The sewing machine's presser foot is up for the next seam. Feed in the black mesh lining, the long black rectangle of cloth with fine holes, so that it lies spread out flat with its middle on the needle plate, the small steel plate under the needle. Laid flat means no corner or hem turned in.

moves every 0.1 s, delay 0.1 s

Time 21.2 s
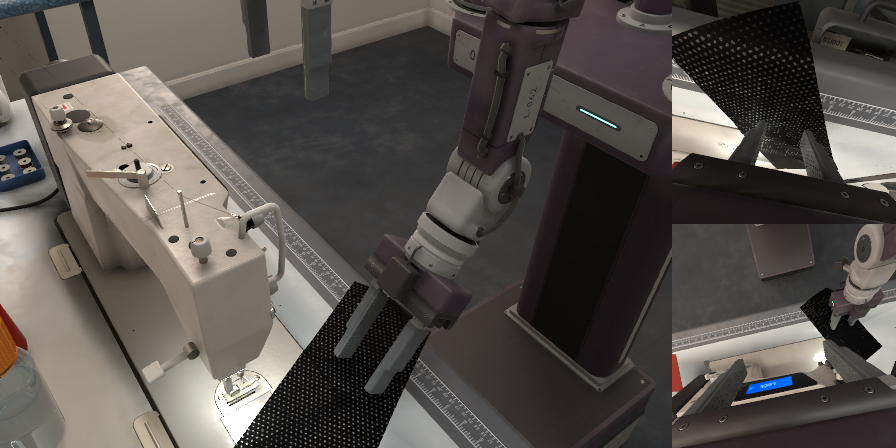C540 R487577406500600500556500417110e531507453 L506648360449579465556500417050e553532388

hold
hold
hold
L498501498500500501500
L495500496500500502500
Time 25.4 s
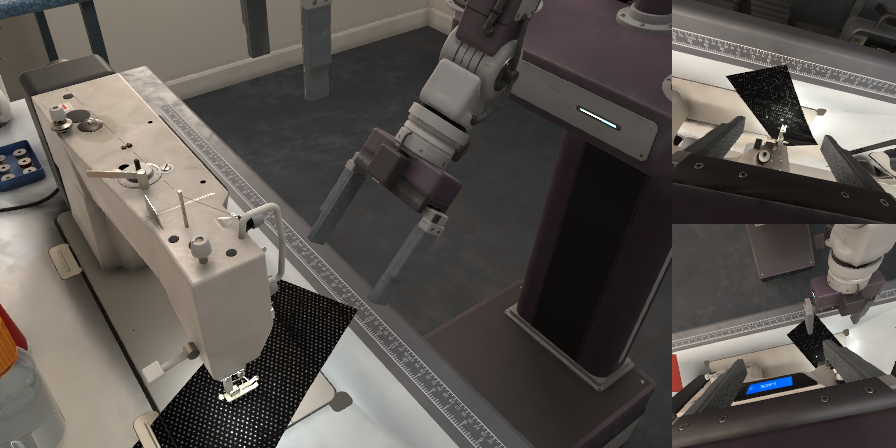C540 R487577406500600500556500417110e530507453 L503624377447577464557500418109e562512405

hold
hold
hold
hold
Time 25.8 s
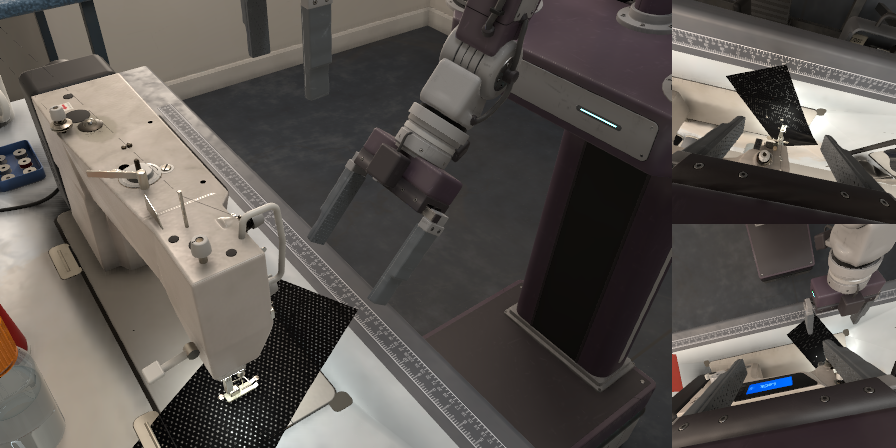C540 R487577406500600500556500417110e531507453 L503624377447577464557500418109e562512405

hold
hold
hold
hold
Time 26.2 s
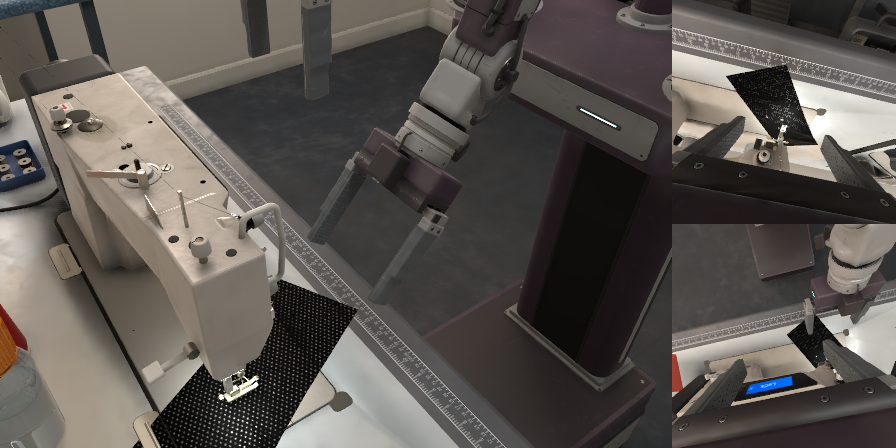C540 R487577406500600500556500417110e531507453 L503624377447577464557500418109e562512405

done
